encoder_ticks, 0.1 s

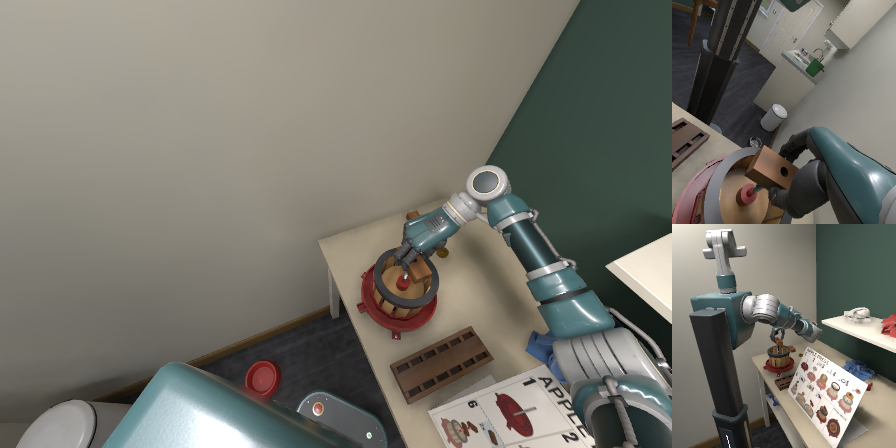R joints 51 25 -51 80 98 -101 -86, 466 -26 223, -11 10 -99, -69 71 15, 35, tips 15 21 124, 23 70 125, 7 71 125, -10 42 56, -22 41 51. Torso joints 849. Base. Camera 123 26 762, 55 23 -80, 39 -92 0
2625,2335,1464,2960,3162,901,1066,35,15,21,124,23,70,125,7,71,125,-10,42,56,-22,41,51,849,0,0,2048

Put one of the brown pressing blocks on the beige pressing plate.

2619,2333,1459,2953,3152,907,1057,20,17,49,116,22,55,121,6,57,120,-10,42,56,-21,40,52,849,0,0,2048
